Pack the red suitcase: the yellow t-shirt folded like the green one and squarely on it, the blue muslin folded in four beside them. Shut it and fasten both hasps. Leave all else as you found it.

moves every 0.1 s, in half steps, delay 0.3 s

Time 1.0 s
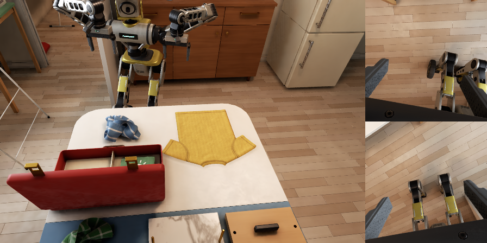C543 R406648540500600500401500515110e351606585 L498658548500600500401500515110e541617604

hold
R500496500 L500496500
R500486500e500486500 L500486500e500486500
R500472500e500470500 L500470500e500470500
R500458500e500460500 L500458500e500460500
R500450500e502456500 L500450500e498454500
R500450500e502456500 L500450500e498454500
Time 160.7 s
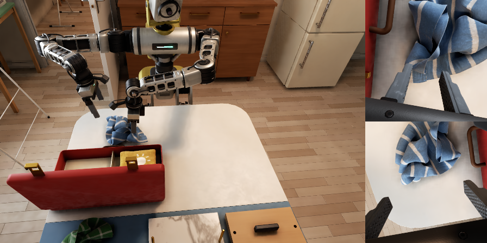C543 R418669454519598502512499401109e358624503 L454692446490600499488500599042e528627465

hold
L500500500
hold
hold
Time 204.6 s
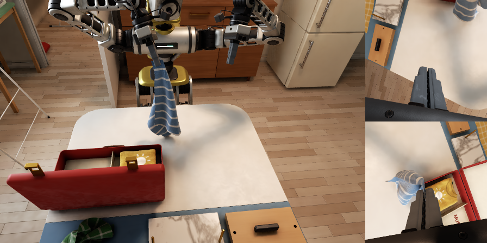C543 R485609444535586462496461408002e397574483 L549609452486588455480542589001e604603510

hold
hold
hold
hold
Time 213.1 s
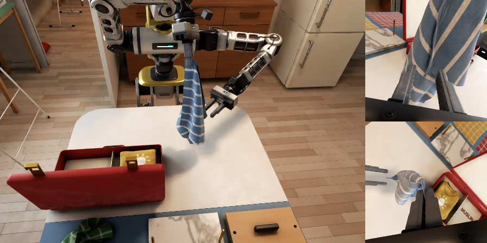C543 R513601432516586451458461418002e436566482 L531658436434525430427500569032e613624528

L496500496500500498497
L500500500
hold
hold
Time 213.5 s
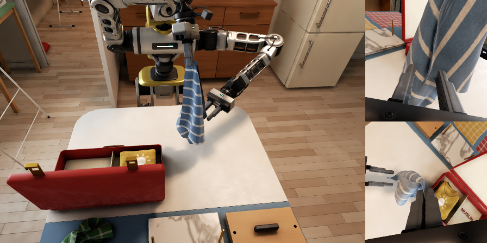C543 R513601432516586451458461418002e436566482 L529659434434526430427500569029e612623523

hold
L500500500500500500483
hold
hold
hold
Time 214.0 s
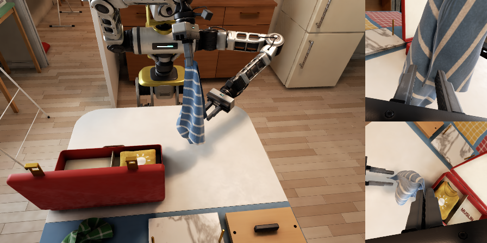C543 R513601432516586451458461418002e436566482 L529659434434526430427501569012e612622523

L500500500500500500488
hold
hold
hold
hold
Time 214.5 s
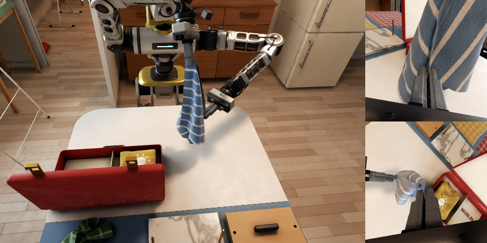C543 R513601432516586451458461418002e436566482 L529659434434526430427501569002e612622523

hold
hold
hold
R498500502502498500500 L508496504504502496500
R496500504502496502500 L518490509508504490500
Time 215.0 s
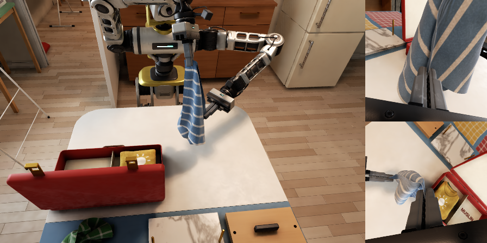C543 R513601432516586451458461418002e436566482 L529659434434526430427501569002e612622523

R494502506502494502500 L522486511510506488500
R494502506504492502500 L524486513510508488500e503480526
R494502506504492500500e490500500 L526484513510508486500e503494526
R494504506504492502500 L528484513513508484500e503500524
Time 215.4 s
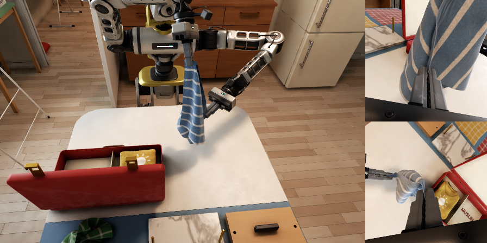C543 R512601433516586452461461417002e435566481 L532657436434533433429501571002e612617526

R492504510506492502500 L526480515513510484500e503504520
R492506508506492502500 L528480515513510484500e503506518
R492506508506490502500 L528478515513510482500e502500512
R492506512506490502500 L528476515513512480500e500500502
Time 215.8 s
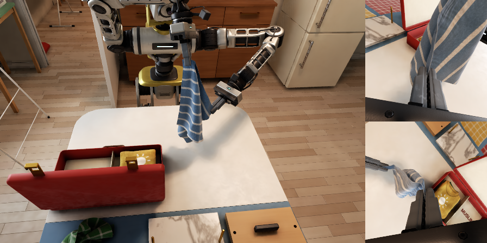C543 R511602434518588456466463413002e433566481 L537654438434544440433502575002e613617531

R490508512506490502500 L529474517513512480500e500496502
R490510512504490504500 L531474519513512478500e498492496
R490512512506490504500 L529470517509512476500e498486496
R490512514506490504500 L529472517509512476500
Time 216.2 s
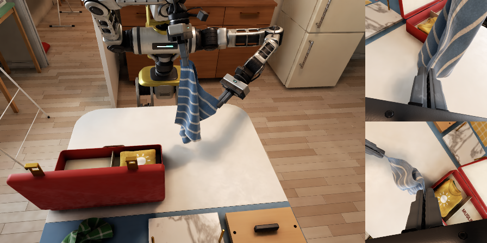C543 R509603437520590461473467410002e430567479 L543649442436558450440503580002e613617533

R488514514506488504500 L529468517509512476500
R490516514506488504500 L529468517509512476500
R490518514506490502500 L527466517509512476500
R490518514506490502500 L524466515509512476500
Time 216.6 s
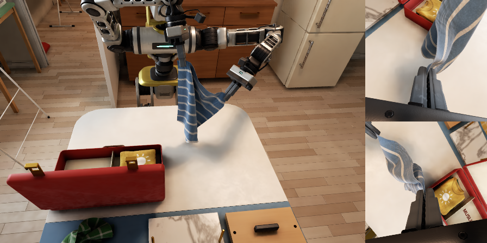C543 R506606440520592467482470406002e427568478 L551642446445574461449507586002e612613532

R490518514506490504500 L520468515507512476500
R490518514506490504500 L518470515505512476500
R492516512506490504500 L518470513505512476500
R492514512506490504500 L516470511505512478500
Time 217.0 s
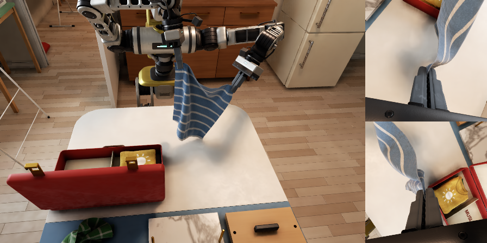C543 R504610443520594472490474404002e424570476 L556634450456585470459510590002e611607529

R492514510506490504500 L512472510503512478500e486466492
R492514510504490504500 L512472510501512478500
R492514510504492504500e496500500 L510472510503512480500
R494514510504492504500 L510476510503510482500
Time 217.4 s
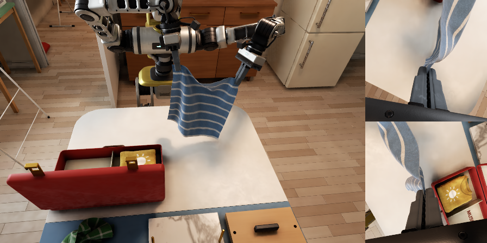C543 R502613445519595477497477403002e422572475 L560629452467591476468513594002e608601526

R494512508504492504500 L508478508503508482500
R494512508504494504500 L506478508501508484500
R496510506504494504500 L504480506500508486500
R498510506504494502500 L504482506502508488500
